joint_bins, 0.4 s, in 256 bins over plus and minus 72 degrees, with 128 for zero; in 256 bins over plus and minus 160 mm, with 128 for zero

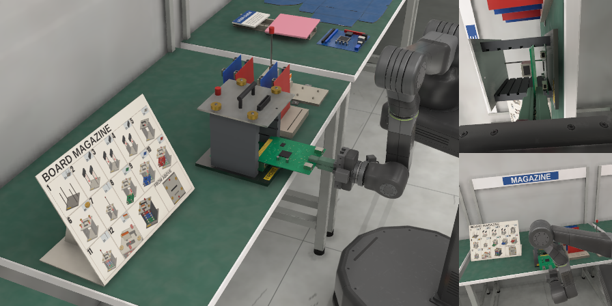R joints -99 84 108 -95 91 102, 211 413 857, 97 25 0, 0 0 -100, 1. Torso joints 537. Base. Camera -606 1737 1906, 54 -63 -55, -76 -65 0

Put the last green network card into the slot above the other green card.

141 128 125 116 130 125 1 128 128 128 128
